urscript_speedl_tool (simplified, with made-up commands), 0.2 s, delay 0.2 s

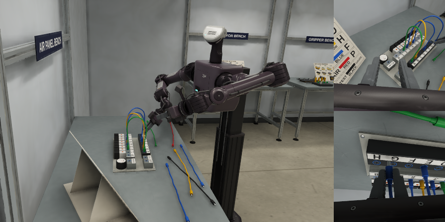R -103 658 1682, -60 78 -17, 38 8 -92, 12. L -1 396 1194, -69 47 54, 61 0 79, 33. Base. Camera 742, 2 30 95, 100 -5 0

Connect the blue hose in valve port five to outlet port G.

right: speedl(in_tool([-0.013, 0.015, 0.043, 0.08, 0.05, 0.18]), a=5)
right: rq_move(255)
left: speedl(in_tool([0.000, 0.000, 0.000, 0.00, 0.00, 0.00]), a=5)
left: rq_move(178)
set_base([0.000, 0.000, 0.00])
